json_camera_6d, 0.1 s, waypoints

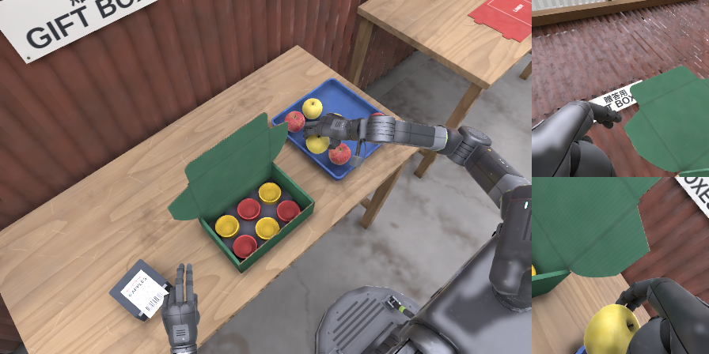R 166 -113 1105, -18 24 96, -88 -46 -5, 66, tips 15 8 125, 24 88 125, 6 89 125, -10 43 56, -22 42 51. L -188 264 878, -9 -60 79, 6 79 61, 96, tips 15 12 123, 24 -105 124, 6 -106 125, -10 -40 67, -21 -39 60. Camera 1855, -2 -51 -86
{"right": {"position": [0.166, -0.113, 1.105], "rotation": [-0.432, 0.854, -0.291, -0.884, -0.464, -0.049], "gripper": 0.066, "thumb": [0.015, 0.008, 0.125], "index": [0.024, 0.088, 0.125], "middle": [0.006, 0.089, 0.125], "ring": [-0.010, 0.043, 0.056], "little": [-0.022, 0.042, 0.051]}, "left": {"position": [-0.188, 0.264, 0.878], "rotation": [0.994, -0.104, 0.038, 0.060, 0.793, 0.607], "gripper": 0.096, "thumb": [0.015, 0.012, 0.123], "index": [0.024, -0.105, 0.124], "middle": [0.006, -0.106, 0.125], "ring": [-0.010, -0.040, 0.067], "little": [-0.021, -0.039, 0.060]}}

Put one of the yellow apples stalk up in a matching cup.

{"right": {"position": [0.123, -0.055, 1.071], "rotation": [-0.440, 0.849, -0.293, -0.881, -0.471, -0.042], "gripper": 0.051, "thumb": [0.016, 0.020, 0.124], "index": [0.023, 0.082, 0.125], "middle": [0.006, 0.085, 0.124], "ring": [-0.010, 0.043, 0.055], "little": [-0.021, 0.041, 0.052]}, "left": {"position": [-0.188, 0.264, 0.878], "rotation": [0.994, -0.103, 0.038, 0.059, 0.792, 0.607], "gripper": 0.096, "thumb": [0.015, 0.012, 0.123], "index": [0.023, -0.106, 0.124], "middle": [0.006, -0.106, 0.125], "ring": [-0.010, -0.040, 0.066], "little": [-0.021, -0.039, 0.060]}}
